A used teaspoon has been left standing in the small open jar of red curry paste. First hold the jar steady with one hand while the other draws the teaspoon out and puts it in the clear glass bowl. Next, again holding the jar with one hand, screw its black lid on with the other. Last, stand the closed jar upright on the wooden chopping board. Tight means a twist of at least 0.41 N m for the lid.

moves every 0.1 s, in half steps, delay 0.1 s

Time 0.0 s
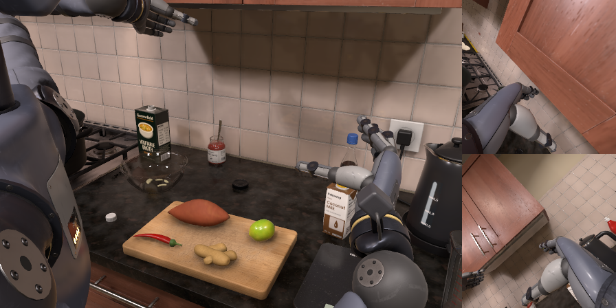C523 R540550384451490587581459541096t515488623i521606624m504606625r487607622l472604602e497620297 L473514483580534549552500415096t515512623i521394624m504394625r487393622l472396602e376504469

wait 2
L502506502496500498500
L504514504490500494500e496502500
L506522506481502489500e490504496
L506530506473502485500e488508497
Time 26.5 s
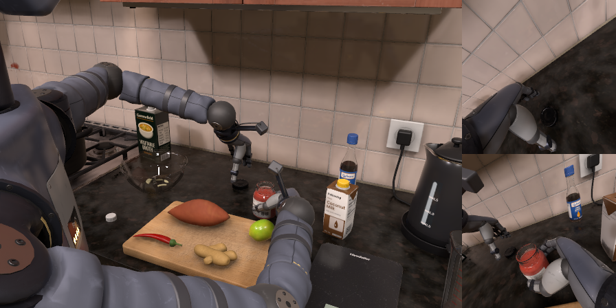C523 R524624468442553562573500569052t515514624i524581625m506581626r490543556l478542551e514595344 L509619507500600500463500407096t515512623i521399626m504394625r488394622l472398604e421552498

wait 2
L500512500t500490502i500502500m500505500r500505500l500505503
L502524500i500502500
L502534498t500491501m500505500r500505500l500505502
L502538498t500495500m500505500r500505500l500505502
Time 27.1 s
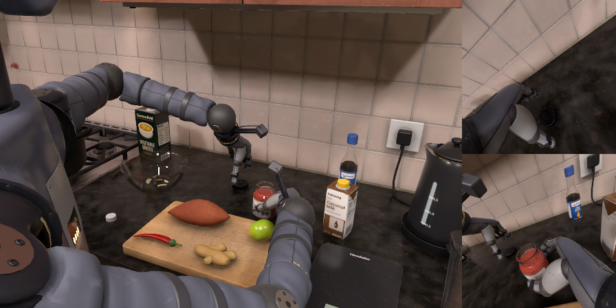C523 R524624468442553562573500569052t515514624i524581625m506581626r490543556l478542551e514595344 L509622507500600500463500407089t515505624i521403627m504397625r488398622l472402606e422553498

L502530500t500497500m500505500r500505500l500505502
Rt504531492 L502520500t500496500i500495498m500505500r500505500l500506501
L502510500t500495500i501491498m500505500r500505500l500505501
L500504500m500505500r500505500l500503500
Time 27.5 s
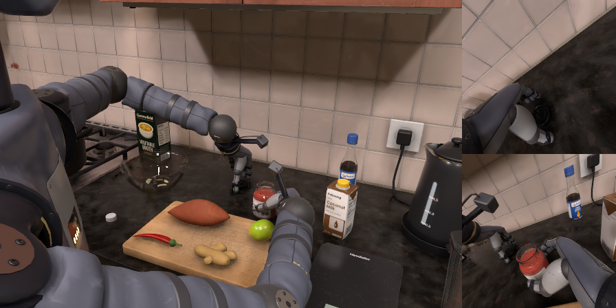C523 R524624468442553562573500569052t515514624i524581625m506581626r490543556l478542551e514595344 L509628506500600500463500407080t515499625i521405627m504403625r488403621l473411609e424555498

L500502500t500496500m500505500r500505500l499499499
Lt500496500m500505500r500505500l499497498
L500502500t500496500i500498499m500505500r500505500l499497498
Lt500496500m500505500r500505500l499496498
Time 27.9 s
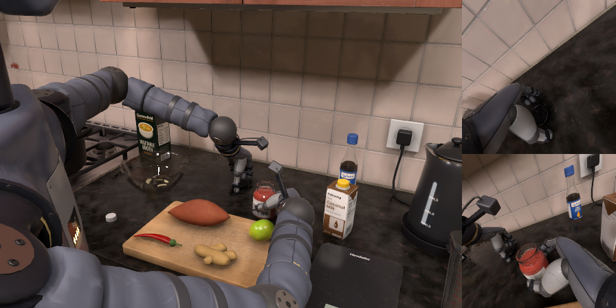C523 R524624468442553562573500569052t516514624i524581625m506581626r490543556l478542551e514595344 L509629506500600500463500407075t515494625i521398625m504409625r488410621l474418611e424555498

L500504498t500496500m500505500r500505500l499492498
Lt500496500m500505500r500505500
L500506498m500505500r500505500
Lt500496500m500505500r500505500
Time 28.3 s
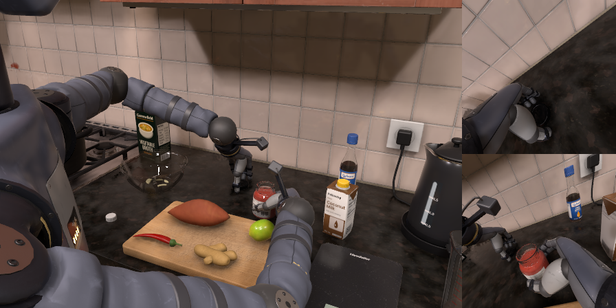C523 R524624468442553562573500569052t516514624i524581625m506581626r490543556l478542551e514595344 L509629506500600500463500407068t515490624i521401626m504414625r488416621l473412610e424555498

Lm500505500r500505500
Lm500505500r500505500
Rt502531493 Lt501496500m500505501r500505500
Lr500505500
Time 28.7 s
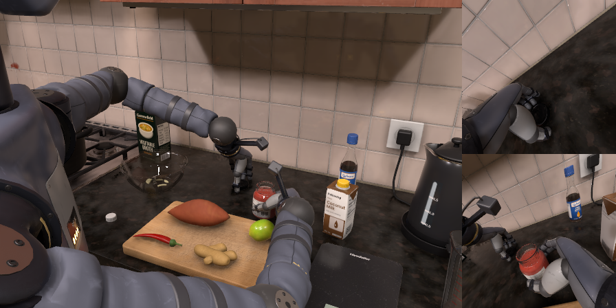C523 R524624468442553562573500569052t516514624i524581625m506581626r490543556l478542551e514595344 L509629506500600500462500407065t514490624i521401626m504419625r488422621l472410609e424555498

Lt501501500m500505500r500505500
L498508500m500505500r500505500
Lm500505500r500505500
Lm500505500r500505500
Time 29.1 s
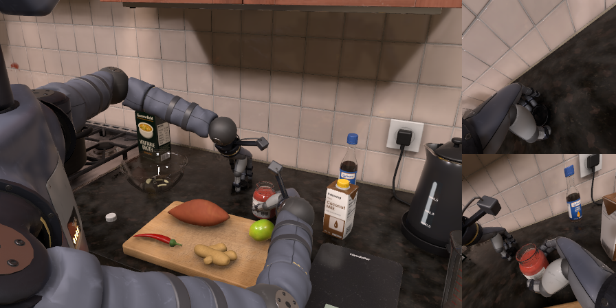C523 R524624468442553562573500569052t516514624i524581625m506581626r490543556l478542551e514595344 L509629506500600500462500407061t515488624i521401626m504423625r488428622l472410609e424555498

Lm500505500r500505500
Lm500505500r500505500
Lt500496500i500498499m500501500r500484500
Lt500486499i500502501m500501500r500481500
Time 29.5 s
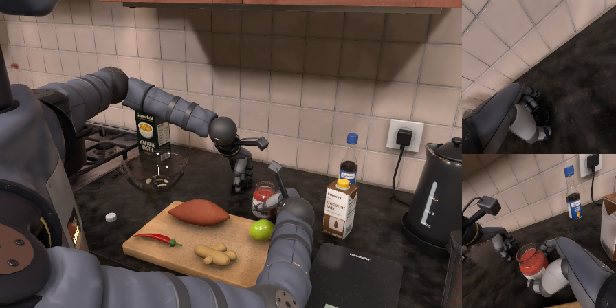C523 R524624468442553562573500569052t516514624i524581625m506581626r490543556l478542551e514595344 L509629507500600500463500407061t515489624i521401626m504426625r488434622l472410609e424555498

Lt501478497i500506501m500503499l500501500
Lt501478497i500506502m500506499
Lt501480496i500507501m500511498r500501500
Lm501514498l500502500
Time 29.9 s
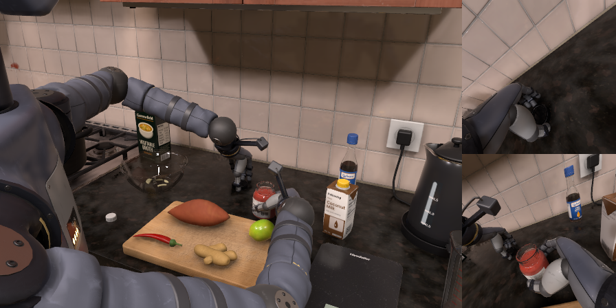C523 R524624468442553562573500569052t516514624i524581625m506581626r490543556l478542551e514595344 L509629506500600500462500407053t516482624i521405627m504423625r488416622l473411609e424555498

Lm501512498
Lt498483497i500497499m501511498r500501500
Ll500501500
hold
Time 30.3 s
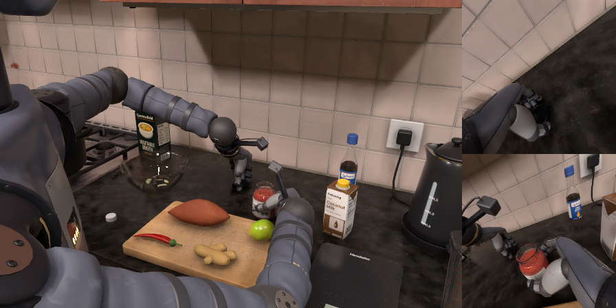C523 R524624468442553562573500569052t515514624i524581625m506581626r490543556l478542551e514595344 L509629506500600501463501407048t517481624i521412629m504423626r488418622l473413609e424555498

hold
Lt497483497l500501500
hold
hold
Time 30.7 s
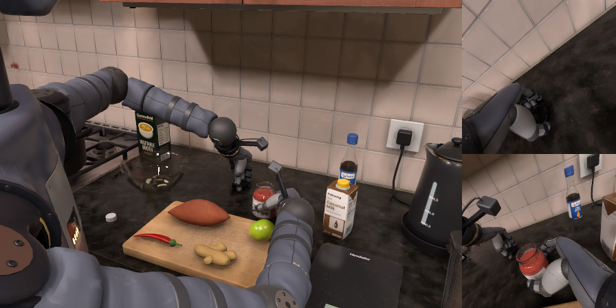C523 R524624468442553562573500569052t515514624i524581625m506581626r490543556l478542551e514595344 L509629506500600501462501407049t516481624i521412629m504423626r488418622l473414609e424555498

hold
Ll500501500
hold
Rt501531493
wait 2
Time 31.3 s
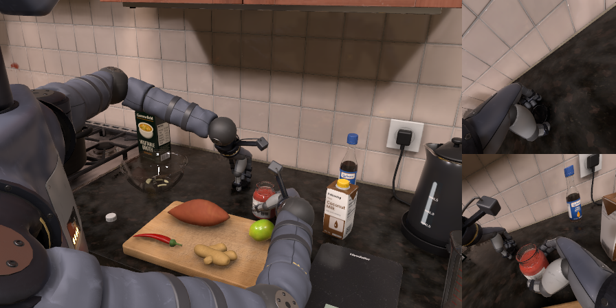C523 R524624468442553562573500569052t515514624i524581625m506581626r490543556l478542551e514595344 L509629506500600501463501407049t516481624i521412628m504423626r488418622l473416609e424555498

L498502502
L498496502
Lt498483497m501517496r500501500l500501500
L500498500m501519495
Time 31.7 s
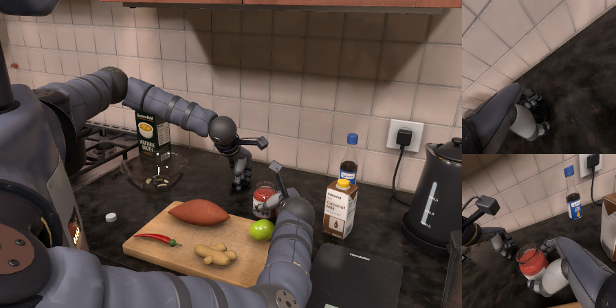C523 R524624468442553562573500569052t515514624i524581625m506581626r490543556l478542551e514595344 L509629506500600500463500407048t515480624i521412629m504421627r488418622l473416609e424555498

Lt498486497i500501499m501518495l500501500
hold
Li500499499m501516496l500501500
Rt503531492
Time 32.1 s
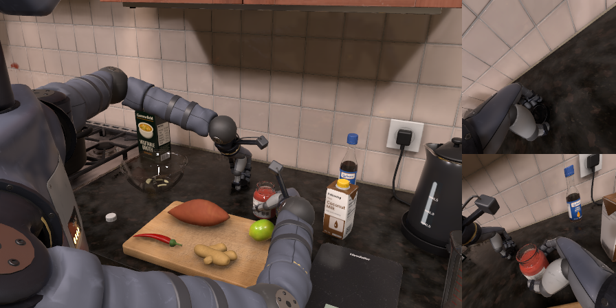C523 R524624468442553562573500569052t515514624i524581625m506581626r490543556l478542551e514595344 L509629506500600500463500407047t514481624i521416629m504422626r488419622l473417609e424555498

hold
hold
Lt500492499i500498500m500508498
Lt501500500i500499500m500501500
Lt500502500i500498500m500499500r500498500l500498500
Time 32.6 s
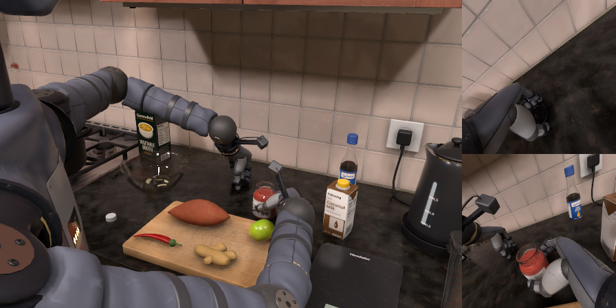C523 R524624468442553562573500569052t515514624i524581625m506581626r490543556l478542551e514595344 L509629506500600500463500407047t514481624i520416629m505422627r488419622l473418609e424555498

Lt500503500m500497500r500497500l500497500
Lr500497500l500497500
Lt500502500i500498500m500498500r500497500l500497500
Lt500502500i500497500m500498500r500497500
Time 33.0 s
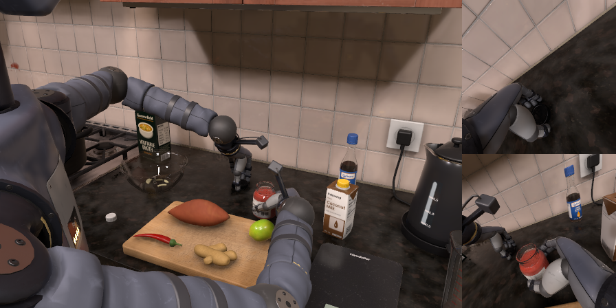C523 R524624468442553562573500569052t515514624i524581625m506581626r490543556l478542551e514595344 L509629506500600500463500407052t515484624i521415629m504419627r488416622l472415609e424555498

Ll500498500
Lt500502500i500498500m500498500
Lt500507500i500491498m500495499l500499500
Li500490498m500496499l500499500
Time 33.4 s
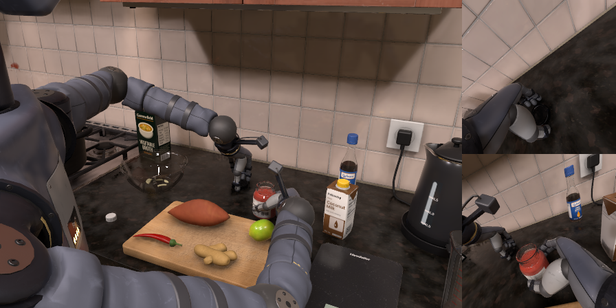C523 R524624468442553562573500569052t515514624i524581625m506581626r490543556l478542551e514595344 L509629506500600500463500407057t515486624i521412629m504417627r488414622l472412609e424555498

Lt500513500i500494497m500490499r500491500l500493498
Lt501515500i500489497m500483499r500484500l500486494
Lt501517499i500490497m500482500r500482500l500486493
Lt500513498l500492496
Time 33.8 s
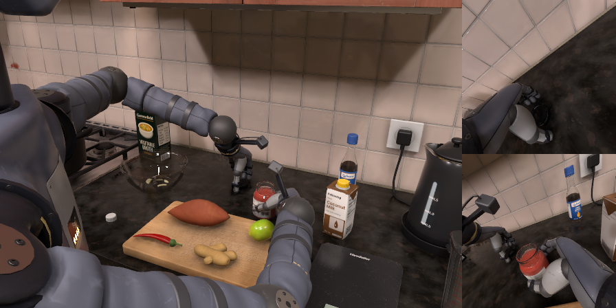C523 R524624468442553562573500569052t515514624i524581625m506581626r490543556l478542551e514595344 L509629506500600500463500407080t515500625i521403626m504405626r488405622l472404607e424555498

Ll500495497
hold
Lt500501500
hold
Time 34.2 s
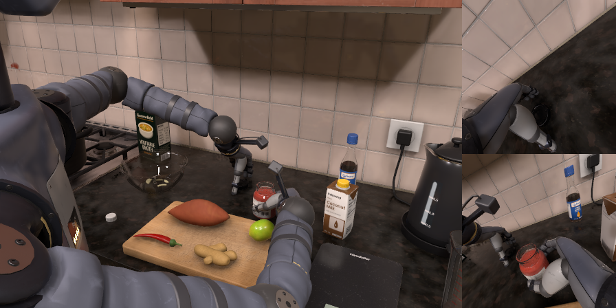C523 R524624468442553562573500569052t515514624i524581625m506581626r490543556l478542551e514595344 L509629506500600500463500407096t515512623i521395624m504394626r488394622l473399604e424555498

Ll499497498
L500496500t500491501i500512501m500508499r500508500l499508504
L500492502t500486501i500516501m500512499r500511500l500511505
L502492502t500485501i500514500m500511499r500511500l500511504
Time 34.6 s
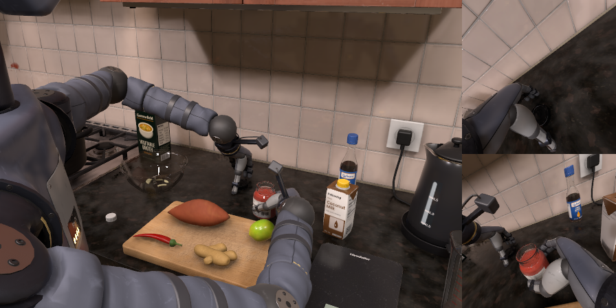C523 R524624468442553562573500569052t515514624i524581625m506581626r490543556l478542551e514595344 L509628507500600500463500407094t515509623i521402625m504398625r488398622l472403606e424555498

Li500510500m500513500r500511500l500505502
Lm500511501r500511500l500504500
Rt504531493 Lt500497498m500505500r500504500l500502500
Lm500503500r500504500
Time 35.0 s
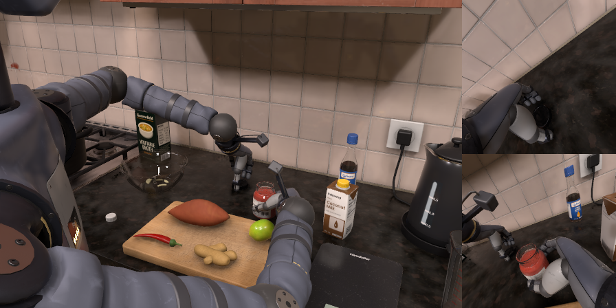C523 R524624468442553562573500569052t515514624i524581625m506581626r490543556l478542551e514595344 L509627507500600500463500407066t515496625i521415625m504414625r488413622l473413609e424554498

Lt500495500
Lt500495500i500503500m500503500
Lt500498500i501500500m500501500
hold
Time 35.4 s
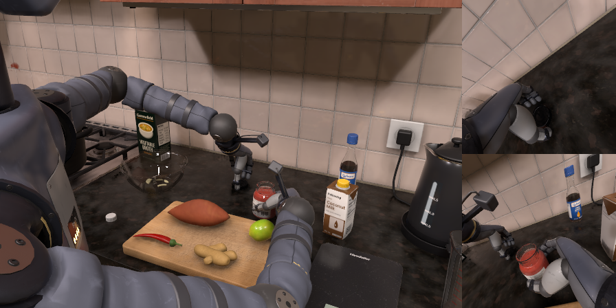C523 R524624468442553562573500569052t516514624i524581625m506581626r490543556l478542551e514595344 L509627507500600500463500407059t515490624i521417625m504416625r488415622l473413609e424554498

hold
L500502500
L500504500
L500504500
hold
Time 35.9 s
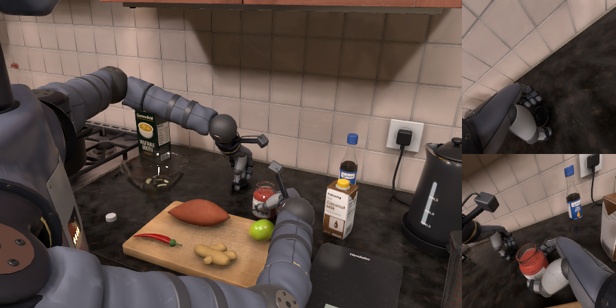C523 R524624468442553562573500569052t516514624i524581625m506581626r490543556l478542551e514595344 L509628507500600500463500407059t515491624i521416625m504416625r488415622l473413609e424555498

hold
hold
L500504500t500495500i500505500m500505500r500505500l500505500
L500508500
Rt502532493 Lt500495500i500505500m500505500r500505500l500505500
